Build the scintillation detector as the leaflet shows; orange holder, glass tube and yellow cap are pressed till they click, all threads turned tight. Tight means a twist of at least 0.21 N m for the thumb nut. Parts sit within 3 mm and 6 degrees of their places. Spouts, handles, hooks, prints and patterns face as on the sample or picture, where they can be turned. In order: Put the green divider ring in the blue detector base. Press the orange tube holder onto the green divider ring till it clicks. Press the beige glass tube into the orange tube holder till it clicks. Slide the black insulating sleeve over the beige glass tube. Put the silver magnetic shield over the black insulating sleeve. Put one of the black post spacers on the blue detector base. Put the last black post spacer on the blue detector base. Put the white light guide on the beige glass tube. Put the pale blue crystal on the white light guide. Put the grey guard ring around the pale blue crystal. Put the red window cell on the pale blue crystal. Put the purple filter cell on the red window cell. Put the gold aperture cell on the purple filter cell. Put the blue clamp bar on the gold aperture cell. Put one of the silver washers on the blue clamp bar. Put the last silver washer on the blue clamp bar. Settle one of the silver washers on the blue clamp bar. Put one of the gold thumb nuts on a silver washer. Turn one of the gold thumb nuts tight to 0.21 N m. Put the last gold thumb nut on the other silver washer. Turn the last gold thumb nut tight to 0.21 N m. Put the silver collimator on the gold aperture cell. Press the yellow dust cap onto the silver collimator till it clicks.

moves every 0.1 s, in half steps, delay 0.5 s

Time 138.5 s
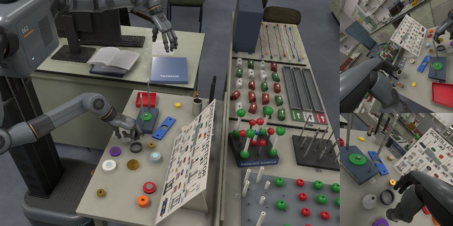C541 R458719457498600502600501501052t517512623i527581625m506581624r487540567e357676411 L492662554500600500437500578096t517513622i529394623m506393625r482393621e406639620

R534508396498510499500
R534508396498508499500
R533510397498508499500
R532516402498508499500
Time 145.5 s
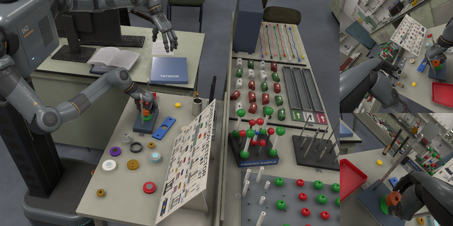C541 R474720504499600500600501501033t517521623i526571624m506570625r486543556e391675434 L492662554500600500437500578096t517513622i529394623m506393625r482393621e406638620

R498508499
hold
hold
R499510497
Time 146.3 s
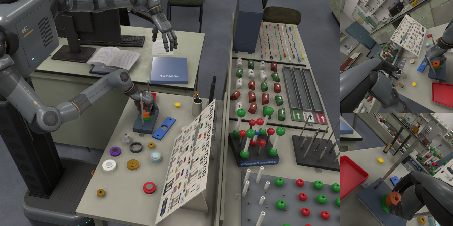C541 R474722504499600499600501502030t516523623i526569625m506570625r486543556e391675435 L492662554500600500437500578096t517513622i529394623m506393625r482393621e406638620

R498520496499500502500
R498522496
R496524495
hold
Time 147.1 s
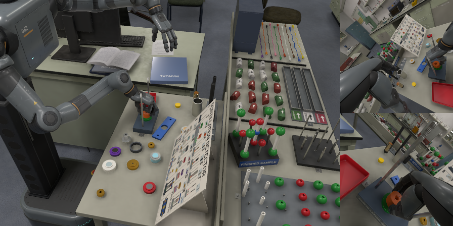C541 R474724504500600499600500502030t516523623i526570625m506570625r486543556e391675435 L491662554500600500437500578096t517513622i529394623m506393625r482393621e406638620

R494532494t506542482
R493534496
R495528497
R498522496
hold
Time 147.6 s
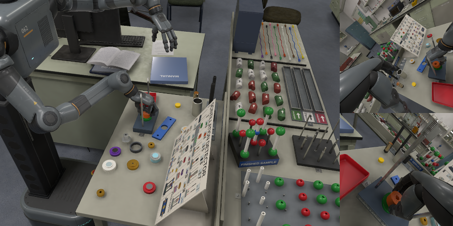C541 R474724504500600499600500502030t516523623i526569625m506569624r486543556e390675435 L491662554500600500437500578096t517513622i529394623m506393625r482393621e406638620

hold
R498508496
R499498497
R499496497
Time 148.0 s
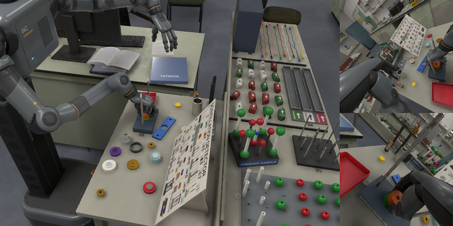C541 R474726504500600499600500502029t517524623i526569624m506569624r486543556e390676435 L491662554500600500437500578096t517513622i529394623m506393625r482393621e406638620

hold
hold
hold
hold
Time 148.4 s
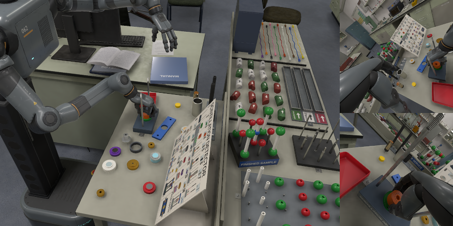C541 R474726504499600499600501502029t517524623i526569624m506569624r486543556e390676435 L492662554500600500437500578096t517513622i529394623m506393625r482393621e406638620

Lr500502500
Lr502520501
Lr504551488
Lr505562459
Lr503544448
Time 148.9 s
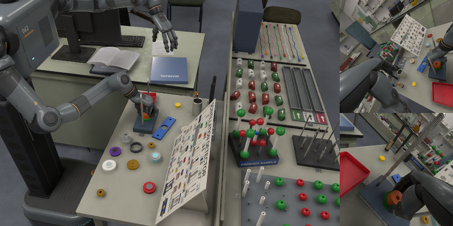C541 R474726504498600498600502502030t516524623i526570624m506569624r486543556e390676435 L492662554500600500437500578096t517513622i529394623m506393625r482393621e406638620

Lr501516459
hold
hold
R498498499
hold
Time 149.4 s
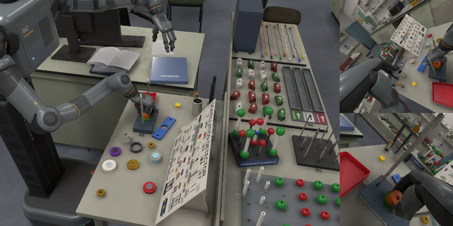C541 R474726504498600498600502502030t516524623i526570624m506569624r486543556e390675435 L492662554500600500437500578096t517513622i529394623m506393625r486444608e406638620

hold
hold
Rt505536486i498481495m500481493
Rt502516496i499492498m500492498
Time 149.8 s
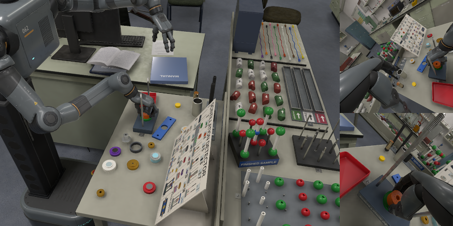C541 R474726504498600498600502502030t516524623i526570624m506569624r486543556e390675435 L492662554500600500437500578096t517513622i529394623m506393625r487460567e406638620

Rt500499500i500501500m500499500
Rt500499500m500501500
Rt500499500i500501500m500501500
Rt500499500i500501500m500501500
Rt500496500i500503500m500504500r500500501
Rt501491500i501509500m500509500r500499505
R500500500t501493500i501509500
Rt500496500i500505500m500503500r500499505
Ri500499500r500499505 Lt500498501i500501501m500502500
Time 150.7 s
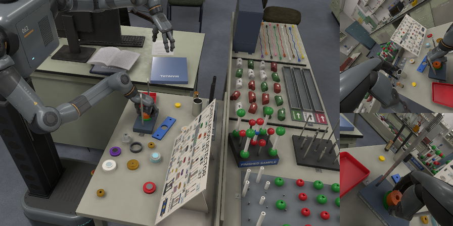C541 R473726504498600498600502502035t516521623i526573625m506572625r486543556e390675435 L492662554500600500437500578096t517513622i529394623m506393625r487460567e406638620

R500480500t500501500 L512514496500494500500t500493502i499507501m500507500
R494454501r500499504 L530532491500486500500t500489502i499511501m500512500
R471436505500494500500 L551552483500478500500t500490501i499514501m500512500
R442432508500486500500 L565568477500472500500t500488500i499512500m500512500
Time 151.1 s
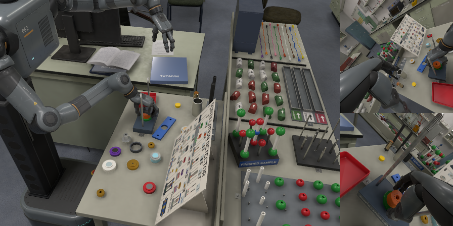C541 R473726504498600498600502502051t517514623i527581625m506580625r487542561e390675435 L492662554500600500437500578096t517513622i529394623m506393625r487460567e406638620

R424436489500482500500 L571578475500468500500t500490500i499511500m500512500
R418444464500482500500e460496433 L573580476501466498500t500490500i499511500m500512500
R435450434500480500500 L574580474501464498500t500488500i499511500m500512500
R459452412500480500500 L574580474499464497500t500489500i500505500m500505500
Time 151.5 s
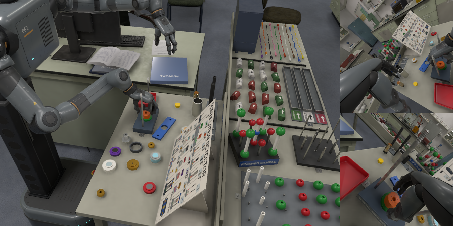C541 R472719504499600499600501502049t517514623i526579625m506579625r487541566e390675435 L496666553500600500432500573085t517505624i528403625m506402625r487460567e407640619

R489454400499482502500 L574582474499466497500i500505500m500505500
R510456397499484502500 L573584476501468498500t500498500m500503500
R525454399499484502500 L572586477501468498500i500502500m500501500
R532454402500486500500 L564584479499470497500t500488498i499507499m500507499r500500498
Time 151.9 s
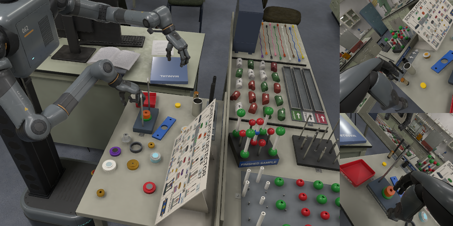C541 R457706500500600499599500515048t517514623i526579625m506579625r487541566e384676425 L511683548499600500417499555058t517492624i527418625m506417625r487460567e415647609

R534450403500488500500e490442439 L547574483499478497500t500499500i500501500m500501500r500500499
R533448405500488500500 L529558488502486497500t499500500i500499500
R534446407500490500500 L515534495r500500501
R534446407502492501500 Lt500502500
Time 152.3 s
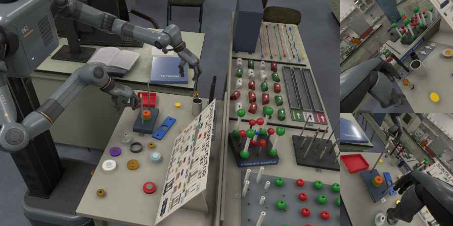C541 R455696479500600499596500528048t517514623i526579625m506579625r487541566e375669407 L527700542499600500406499533043t517484624i526424625m506423625r487460567e424654594

R531446408502492501500
R532444406500492500500
R530446405500492500500
R530446405500492500500
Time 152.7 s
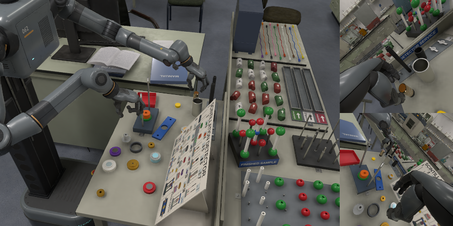C541 R463686458500600499593500537048t517514623i526579625m506579625r487541566e372657394 L536715539500600500402500519039t517481624i526426625m506425625r487460566e430657579

R531446408500492500500
R530446412500492500500
R523456427500494500500
R518468447500496500500
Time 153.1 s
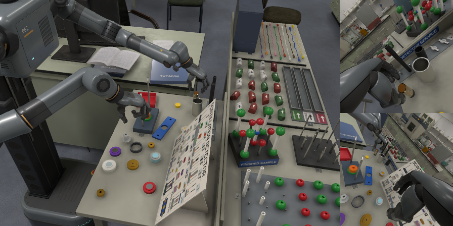C541 R470674438500600500590500543048t517514623i526579625m506579625r487541566e370646387 L537715539500600500402500519041t517482624i526425625m506425625r487460567e430658578

R509482468
hold
hold
hold
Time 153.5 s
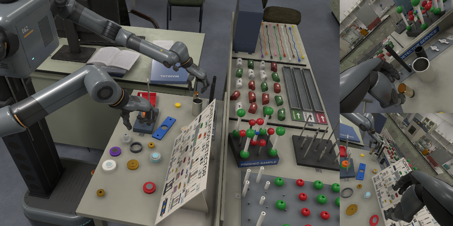C541 R476663419501600500588499548048t517514623i526579625m506579625r487541566e371638384 L537715539500600500402500519041t517482624i526425625m506425625r487460567e430658578

hold
R500500500 L500508500499498502500
L498516499
L498528499
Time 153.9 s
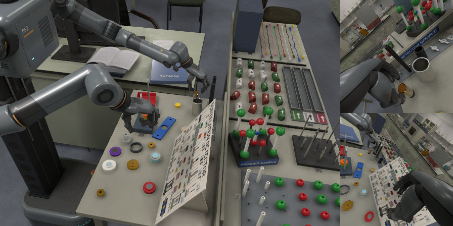C541 R478659413501600500587499549048t517514623i526579625m506579625r487541566e373635383 L537715539500600500402500519041t517482624i526425625m506425625r487460567e430658578

L500538500
L500542500
L500536500
L500522500
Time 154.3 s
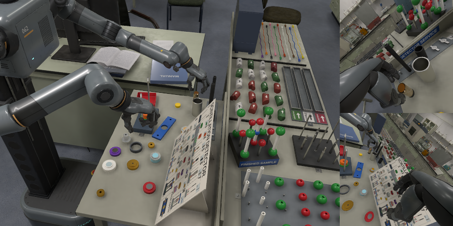C541 R478659413501600500587499549048t517514623i526579625m506579625r487541566e373635383 L537716539500600500402500518041t517482624i526425625m506425625r487460567e430658578

hold
hold
hold
L499500502t500494500i500505500m500505500
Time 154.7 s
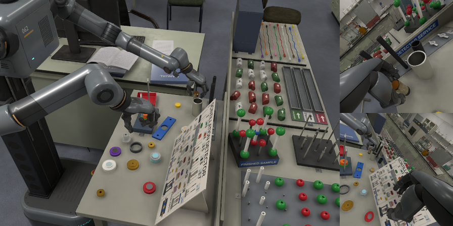C541 R478659413501600500587499549048t517514623i526579625m506579625r487541566e373635383 L537724539499600500402499518041t517482624i526425625m506425625r487460567e430659575

hold
Li500505500m500505500
Lt500496500i500505500m500505500
Lt500496500i500505500m500505500
Lt500496500i499505500m500505500
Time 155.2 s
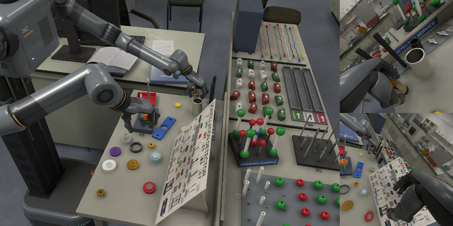C541 R478659413501600500587499549048t517514623i526579625m506579625r487541566e373635383 L537726539500600500402500518041t517482624i526425625m506425625r487460567e430659573

Lt500496500i499505500m500505500
Lt500501500i500501500m500505500
Lm500505500
Lt500495499i500503499m500501499
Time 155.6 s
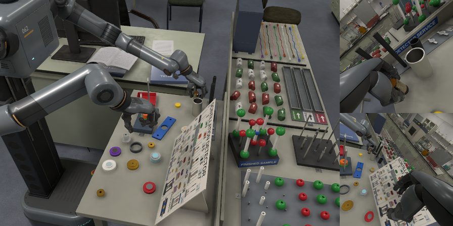C541 R478659413501600500587499549048t517514623i526579625m506579625r487541566e373635383 L537726539500600500402500518029t517476624i526431625m506430625r487460567e430659573

Lt501489498i500506499m500501499r500500498
Li500505499r500500497
L500488500i500505499m500503499
L500468500t501491498i500506499r500500497
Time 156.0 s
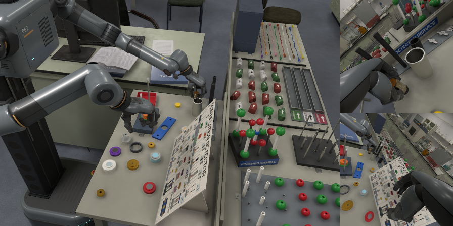C541 R478659413501600500587499549048t517514623i526579625m506579625r487541566e373635383 L537726539500600500402500518023t517474624i525434625m506436625r487460567e430659573

L488446492i499506498r500500497
L466436478500502500500m500504498r500500497
L446438462500506500500t501490497i499507498r500500497
L432450451500506500500t502488497r500500497
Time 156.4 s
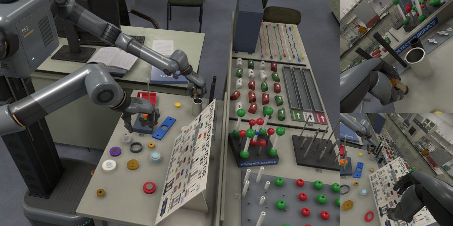C541 R478659413501600500587499549048t517514623i526579625m506579625r487541566e373635383 L537726539500600500402500518021t516473624i525435625m506436625r487460565e430659573

L424464441500506500500t502487497i499508498m500504498e470516528
L421474435499506502500r500499498
L422478433499508502500
L422482433501508503500
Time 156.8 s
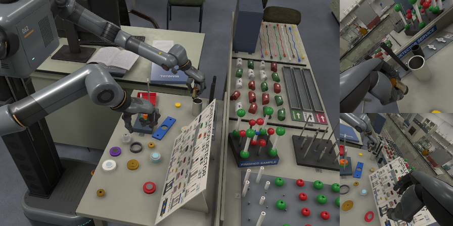C541 R478660413500600500587500549048t517514623i526579625m506579625r487541566e373635383 L534716537500600499402500519021t516473624i525435625m506437625r487460562e428660579

L421482435502508501500r500499499
L418484435500508500500
L415486440499508502500
L411490450499510502500r500499499
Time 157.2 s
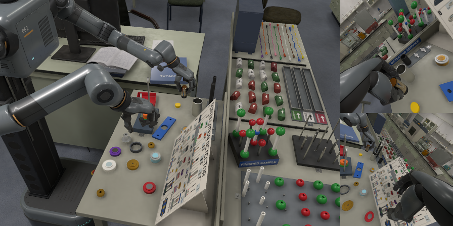C541 R478659413501600500587499549048t517514623i526579625m506579625r487541566e373635383 L518707525500600499403501523020t516473623i525435625m506437624r487460559e421664585

L409498460499510502500e472514510
L409510472501510503500
L426522486502508501500
L451534495500506500500
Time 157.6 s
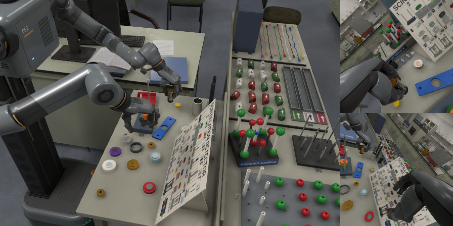C541 R478659413500600500587500549048t517514623i526579625m506579625r487541566e373635383 L501703511501600499404501528020t516473623i525435625m506437624r487458557e416668585

L477530499
L492516502
hold
L500500500
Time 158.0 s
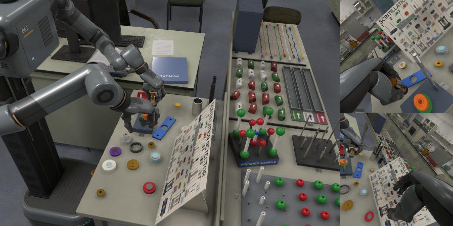C541 R478659413500600500587499549048t517514623i526579625m506579625r487541566e373635383 L481703503500600499406500535020t516473623i525435625m506437624r486457556e410672587

hold
L500502500499500502500t503480494i499512496m500508497r500500501
L501508503493500503500t504469488i499518494m500513495
L500510504492500502500t505467487i498519493m500514494
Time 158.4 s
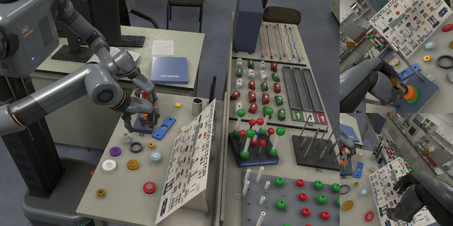C541 R478659413501600500587499549048t517514623i526579625m506579625r487541566e373635383 L474708502500600499407500537020t516473623i525435625m506437624r486457556e405674589

L498510503m500514494
L500508500r500500499
L500510500
L498510499
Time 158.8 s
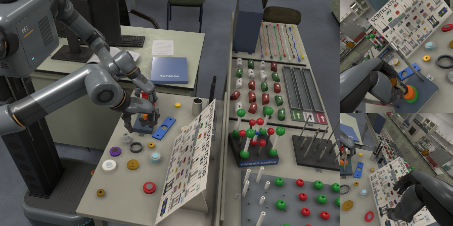C541 R478659413501600500587499549048t517514623i526579625m506579625r487541566e373635383 L474709502499600498407500537020t516472623i525435625m506437624r486457557e405674588

L498510499
L500508500
hold
hold
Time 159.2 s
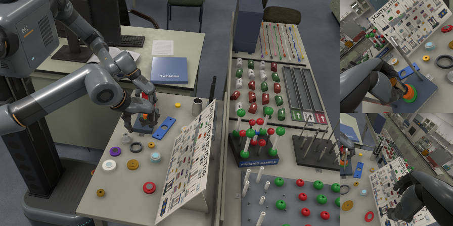C541 R478659413501600500587499549048t517514623i526579625m506579625r487541566e373635383 L474711503499600495407500537019t516471623i525435625m506438624r486457557e403674590

hold
L500508500
L499512502
L499516502
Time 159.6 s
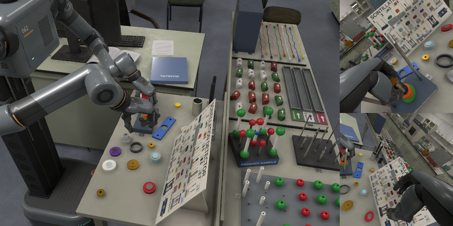C541 R478659413501600500587499549048t517514623i526579625m506579625r487541566e373635383 L474712502499600495407501537019t516471623i525435625m506438624r486457556e402674589

L499520502
L498524503
L498526503
R504502500
hold
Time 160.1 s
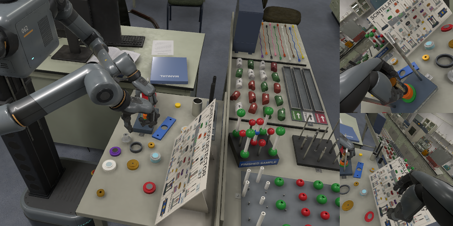C541 R477659413501600500587499549048t517514623i526579625m506579625r487541566e373635383 L474713502499600495407501538019t516471623i525435625m506438624r486457556e402674589

hold
hold
L500510500
L502498501
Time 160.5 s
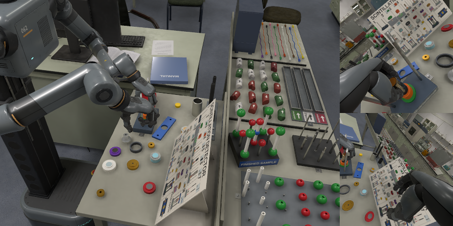C541 R477659413501600500587499549048t517514623i526579625m506579625r487541566e373635383 L474713502500600495407502537019t516471623i525436625m506438624r486457556e402674589

L502496501
hold
Lt504467487
hold
Lt503475491i499514496m500511495
Lt501491498i500505499m500504499
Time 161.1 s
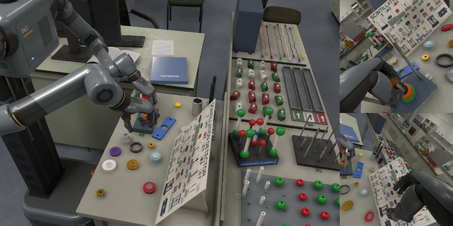C541 R478659413501600500587499549048t517514623i526579625m506579625r487541566e373635383 L474713502499600495407501537019t516472623i525436625m506438624r486457556e402675589

Lt500501500i500499500m500499500
Lt500501500i500499500
Lt500501500i500498500m500498500
Lt500501500i500498500m500498500
Lt500505500i501495500m500494500r500501502
Lt501507500i501494500m500492500r500501505
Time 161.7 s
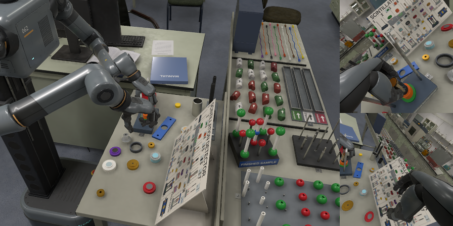C541 R478659413501600500587499549048t517514623i526579625m506579625r487541566e373635383 L474713502499600495407500537019t516472623i525435625m506438624r486457556e402674589

Lt501505500r500502506
Lt501502500r500502506
Lr500501505
Lt500499500r500500504
R501500503m500501500 L498496499
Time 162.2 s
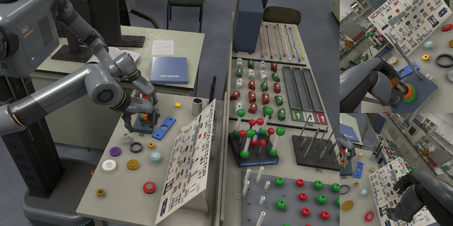C541 R478659413501600500587499549048t517514623i526579625m506579625r487541566e373635383 L474712503499600495407500537029t516477624i526430625m506432624r487458557e402674589

R506508520 L500478500
R512518541 L501456498
R518530564500498500500 L504432498500504500500
R522536583 L508414498500508500500e538478503
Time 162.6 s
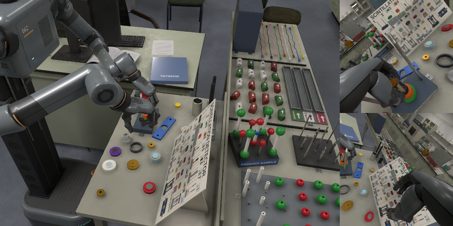C541 R478659413501600500587499549048t517514623i526579625m506579625r487541566e373635383 L474712503499600495407500537037t517480624i526427625m506427625r487460565e402674589

R524542592500498500500 L516404505503512499500e544470509
R525542595500498500500 L519404519503516499500e541464514
R525542595500496500500 L519410536502518501500
R524542596 L519418555500520500500
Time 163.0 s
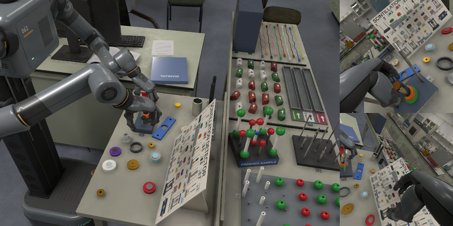C541 R479662419500600500587500549049t517514623i526579625m506580625r487541566e375636384 L474706502498600495407500538036t517480624i526427625m506427625r487460566e403674589

R525540595 L520432572501520498500
R523542593499498497500 L522446583501520498500
R523542593 L526456588502520501500
R523542593500498500500 L527462591502520501500
